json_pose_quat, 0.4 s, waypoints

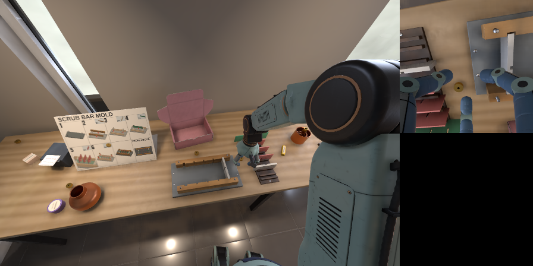R 434 62 109, -3 -4 -100, 36 93 -5, 44, tips 0 -30 146, 26 15 146, -26 15 146. Base. Head 8 50. Camera 49 221 746, 64 9 -77, 14 -99 0
{"arm": {"position": [0.434, 0.062, 0.109], "rotation": [0.009, -0.185, -0.982, 0.023], "gripper": 0.044, "thumb": [0.000, -0.030, 0.146], "index": [0.026, 0.015, 0.146], "middle": [-0.026, 0.015, 0.146]}, "base": [0.000, 0.000, 0.000], "head": [0.141, 0.871]}

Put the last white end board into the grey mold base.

{"arm": {"position": [0.456, -0.025, 0.110], "rotation": [0.005, -0.426, -0.905, 0.010], "gripper": 0.045, "index": [0.027, 0.016, 0.146]}}
